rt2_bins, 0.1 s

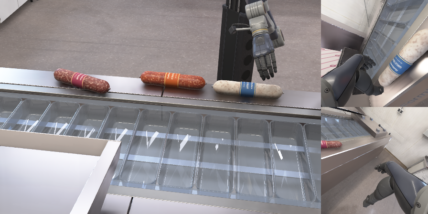R 429 -318 1147, 9 13 -99, 91 -42 3, 96, tips 15 -12 123, 21 106 124, 4 106 125, -13 107 122, -28 104 102. L 217 468 1007, -20 35 -91, -78 -63 -7, 72, tips 15 -3 124, 21 -90 126, 4 -90 125, -12 -91 122, -28 -92 108. Camera 1350 1362 1811, -48 -67 -57, -81 59 -1

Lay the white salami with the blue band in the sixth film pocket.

0 128 128 128 128 128 128 0 128 128 128 128 128 128 128 128 128 128 128 128 128 128 128 130 125 128 132 127 134 64 128 128 128 128 128 128 128 128 128 128 128 128 128 128 128
